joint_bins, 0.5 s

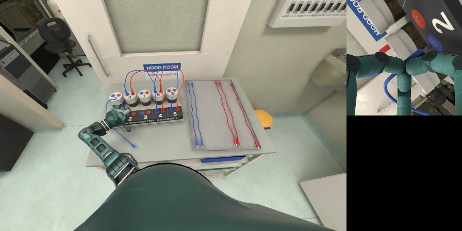R joints -44 36 53 -89 -99 -36, 619 204 962, 85 -33 -41, 12 88 -45, 4, tips 0 -9 138, 10 6 133, -10 5 138. Torso joints 686. Base. Head -8 54. Camera 102 -10 1570, 58 -8 -81, -14 -99 0

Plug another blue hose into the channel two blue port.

128 132 112 130 128 141 0 128 128 128 127 127 128 129 128 128 128 128 128 128 128 128
